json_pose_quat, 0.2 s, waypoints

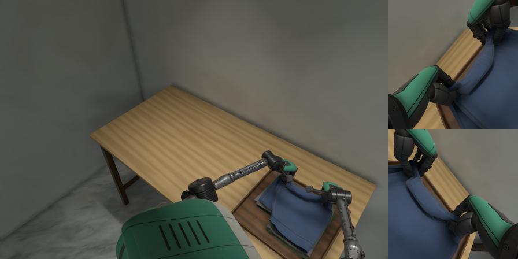R 738 -110 860, 6 2 -100, 93 36 6, 4, tips 18 33 125, 19 52 126, 5 50 126, -12 49 121, -29 52 110. L 738 62 857, 4 -2 -100, -92 38 -5, 3, tips 18 -36 124, 20 -55 127, 3 -54 126, -13 -51 123, -29 -52 110. Base. Camera -122 -180 1930, 53 51 -67, 66 -75 -5
{"right": {"position": [0.738, -0.110, 0.860], "rotation": [0.018, 0.567, 0.823, 0.023], "gripper": 0.004, "thumb": [0.018, 0.033, 0.125], "index": [0.019, 0.052, 0.126], "middle": [0.005, 0.050, 0.126], "ring": [-0.012, 0.049, 0.121], "little": [-0.029, 0.052, 0.110]}, "left": {"position": [0.738, 0.062, 0.857], "rotation": [0.012, -0.554, 0.832, -0.021], "gripper": 0.003, "thumb": [0.018, -0.036, 0.124], "index": [0.020, -0.055, 0.127], "middle": [0.003, -0.054, 0.126], "ring": [-0.013, -0.051, 0.123], "little": [-0.029, -0.052, 0.110]}, "base": [0.000, 0.000, 0.000]}

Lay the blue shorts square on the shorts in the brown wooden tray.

{"right": {"position": [0.739, -0.110, 0.861], "rotation": [0.019, 0.567, 0.823, 0.025], "gripper": 0.045, "thumb": [0.015, 0.013, 0.125], "index": [0.021, 0.079, 0.126], "middle": [0.004, 0.079, 0.126], "ring": [-0.013, 0.078, 0.123], "little": [-0.029, 0.080, 0.110]}, "left": {"position": [0.739, 0.062, 0.858], "rotation": [0.012, -0.554, 0.832, -0.026], "gripper": 0.045, "thumb": [0.015, -0.012, 0.125], "index": [0.021, -0.079, 0.126], "middle": [0.003, -0.080, 0.125], "ring": [-0.014, -0.080, 0.123], "little": [-0.029, -0.080, 0.110]}}
